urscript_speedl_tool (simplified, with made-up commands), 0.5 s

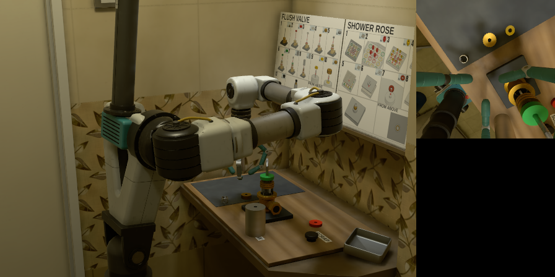R 90 630 1707, 0 100 1, 79 0 -62, 47, tips 0 -30 167, 26 15 167, -26 15 168. Camera 727, -1 27 96, 100 2 0

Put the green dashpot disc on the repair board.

speedl(in_tool([0.004, 0.141, -0.063, 0.00, 0.00, 0.00]), a=5)
rq_move(186)
set_thumb([0.000, 0.000, 0.000])
set_index([0.000, 0.000, 0.000])
set_middle([0.000, 0.000, 0.000])
